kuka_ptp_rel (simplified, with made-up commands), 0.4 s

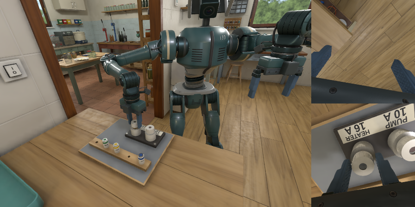R joints 23 78 -30 115 -102 89 -113, 362 -396 85, -1 0 -100, 60 80 0, 45. L joints 101 26 -86 91 -80 98 -115, 472 88 259, 0 0 -100, 0 100 0, 110. Torso joints 406. Base. Camera 900 -312 478, -88 2 -48, 5 100 -4

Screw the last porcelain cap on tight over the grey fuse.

R: PTP_REL {A1 0.81, A2 0.57, A3 -1.18, A4 0.28, A5 0.12, A6 -0.68, A7 -30.43}
L: PTP_REL {A1 0.01, A2 0.02, A3 0.01, A4 0.05, A5 0.01, A6 0.00, A7 0.03}
